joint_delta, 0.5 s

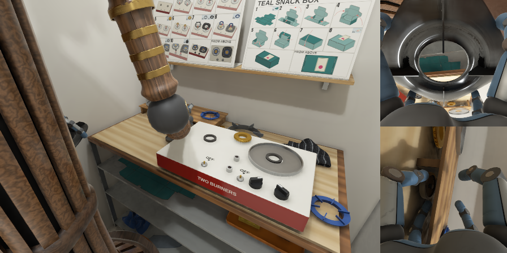R joints -68 -18 56 75 5 8 55, 695 -286 871, 95 15 -29, 31 -67 68, 92, tips 0 -56 179, 56 0 179, 0 56 179, -57 0 179. L joints -5 -49 -6 138 0 -81 -71, 219 165 947, 14 -10 -98, -17 98 -12, 195, tips 0 126 167, 127 0 167, 0 -127 167, -127 0 167. Torso joints 616. Base. Camera -374 -473 1362, 88 11 -47, 12 -99 -1

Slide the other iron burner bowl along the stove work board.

R488500508494500501503498t500500500i498500501m500499500r502500500 L500500500501500499500500t495458511i434500513m501566512r562499512 B500500500
